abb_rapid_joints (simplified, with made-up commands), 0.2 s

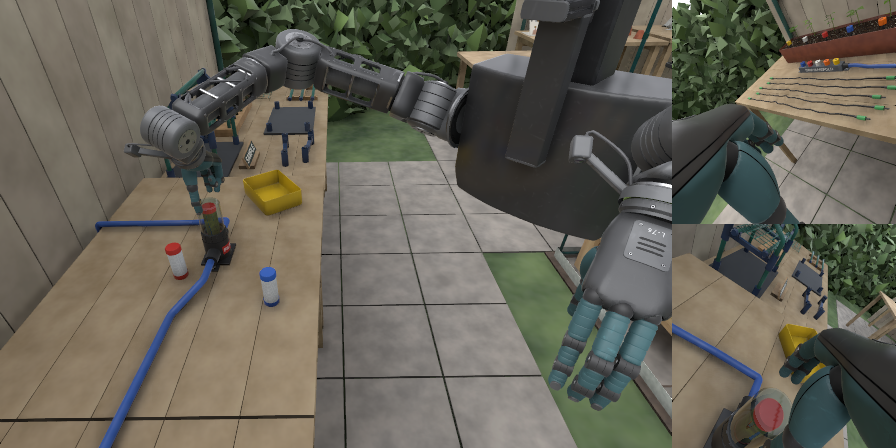R joints 123 54 -133 81 95 -113 153, 498 -506 166, 0 -1 -100, -74 -67 1, 76, tips 15 2 125, 23 92 126, 6 93 125, -10 40 66. L joints 94 64 -65 134 70 -99 80, 448 215 283, 11 -7 -99, -97 -24 -9, 96, tips 15 12 123, 21 -106 124, 4 -106 125, -13 -107 122. Torso joints 242. Camera 801 243 614, -56 -60 -57, -73 69 -1
T_ROB_R: MoveAbsJ [123.5,54.3,-132.7,80.6,94.6,-113.5,152.9], v10, fine, tool0;
T_ROB_R: g_MoveTo 75.6;
T_ROB_R: Set_thumb [15.3,2.2,124.9];
T_ROB_R: Set_index [23.4,92.3,125.9];
T_ROB_R: Set_middle [6.0,93.4,125.4];
T_ROB_R: Set_ring [-10.1,40.1,66.1];
T_ROB_L: MoveAbsJ [94.3,63.6,-65.0,134.0,69.6,-98.9,79.6], v10, fine, tool0;
T_ROB_L: g_MoveTo 96.0;
T_ROB_L: Set_thumb [15.1,12.0,123.1];
T_ROB_L: Set_index [21.1,-105.6,124.2];
T_ROB_L: Set_middle [4.0,-106.2,125.3];
T_ROB_L: Set_ring [-12.5,-106.9,121.5];
Set_torso [242.2];

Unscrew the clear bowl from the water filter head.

T_ROB_R: MoveAbsJ [119.9,53.5,-132.0,77.8,96.8,-112.3,157.3], v150, fine, tool0;
T_ROB_R: g_MoveTo 59.4;
T_ROB_R: Set_thumb [15.3,11.8,124.4];
T_ROB_R: Set_index [23.4,83.1,125.4];
T_ROB_R: Set_middle [6.0,81.6,125.4];
T_ROB_R: Set_ring [-10.1,40.1,66.9];
